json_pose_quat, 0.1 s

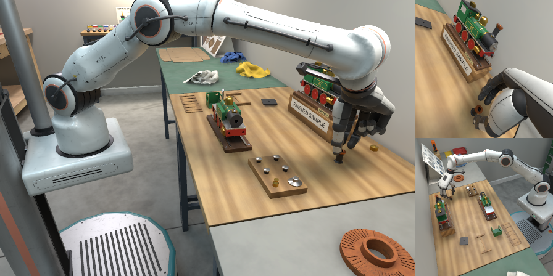R 687 -438 907, 0 0 -100, 96 27 0, 37, tips 21 37 176, 34 96 178, 9 96 178, -14 57 94, -31 56 84. Base. Camera 89 -829 1260, 39 79 -48, 90 -44 1
{"arm": {"position": [0.687, -0.438, 0.907], "rotation": [0.001, 0.602, 0.798, 0.000], "gripper": 0.037, "thumb": [0.021, 0.037, 0.176], "index": [0.034, 0.096, 0.178], "middle": [0.009, 0.096, 0.178], "ring": [-0.014, 0.057, 0.094], "little": [-0.031, 0.056, 0.084]}, "base": [0.000, 0.000, 0.000]}

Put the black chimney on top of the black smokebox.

{"arm": {"position": [0.688, -0.438, 0.892], "gripper": 0.033, "thumb": [0.021, 0.038, 0.176], "index": [0.033, 0.096, 0.178], "middle": [0.009, 0.095, 0.178], "ring": [-0.015, 0.057, 0.094], "little": [-0.030, 0.056, 0.084]}}
